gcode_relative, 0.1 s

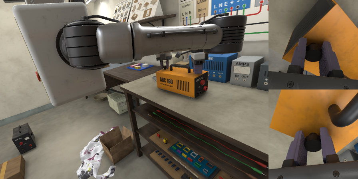R 612 -138 146, 0 0 -100, 70 71 0, 25. L 599 97 147, 0 0 -100, 58 -82 0, 25. Base. Camera -65 -604 395, 46 81 -37, 83 -54 -16

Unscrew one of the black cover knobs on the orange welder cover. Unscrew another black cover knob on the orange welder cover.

T1 G91 G1 X0.0 Y0.0 Z0.0 A0.0 B0.0 C12.4 S0.0
T2 G91 G1 X0.0 Y0.0 Z0.0 A0.0 B0.0 C12.5 S0.0
